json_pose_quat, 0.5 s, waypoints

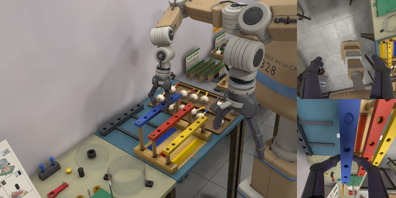R 269 -454 178, 23 5 -97, -25 97 -1, 23, tips 0 -20 144, 0 20 145. L 399 92 429, 0 0 -100, 0 -100 0, 126, tips 0 75 146, 0 -74 147. Base. Camera 917 537 994, -43 -72 -54, -82 56 -8
{"right": {"position": [0.269, -0.454, 0.178], "rotation": [0.120, -0.126, 0.985, 0.010], "gripper": 0.023, "thumb": [0.000, -0.020, 0.144], "index": [0.000, 0.020, 0.145]}, "left": {"position": [0.399, 0.092, 0.429], "rotation": [0.001, -1.000, 0.000, 0.001], "gripper": 0.126, "thumb": [0.000, 0.075, 0.146], "index": [0.000, -0.074, 0.147]}, "base": [0.000, 0.000, 0.000]}

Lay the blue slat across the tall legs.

{"right": {"position": [0.269, -0.454, 0.195], "rotation": [0.119, -0.126, 0.985, 0.010], "gripper": 0.028, "thumb": [0.000, -0.022, 0.144], "index": [0.000, 0.021, 0.145]}, "left": {"position": [0.399, 0.092, 0.430]}}
